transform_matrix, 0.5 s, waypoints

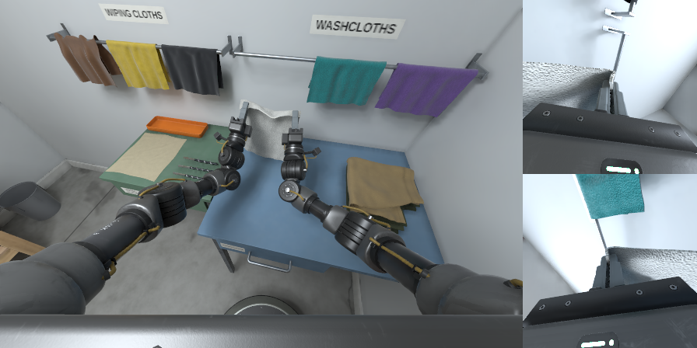R 737 -123 1088, 86 -5 51, 51 -9 -86, 3. L 780 59 1098, 82 -24 51, -50 10 86, 3. Base. Head 0 50. Camera 127 0 1486, 64 0 -77, 0 -100 0
right matrix: -0.088 0.509 0.857 0.737 -0.995 -0.086 -0.051 -0.123 0.048 -0.857 0.514 1.088; gripper: 0.003
left matrix: 0.259 -0.503 0.825 0.780 0.965 0.102 -0.240 0.059 0.036 0.858 0.512 1.098; gripper: 0.003
base: 0.000 0.000 0.000
head: 0.001 0.881

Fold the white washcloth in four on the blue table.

right matrix: -0.088 0.507 0.857 0.737 -0.995 -0.087 -0.051 -0.123 0.048 -0.858 0.512 1.088; gripper: 0.005
left matrix: 0.259 -0.501 0.826 0.780 0.965 0.102 -0.240 0.059 0.036 0.859 0.510 1.098; gripper: 0.000
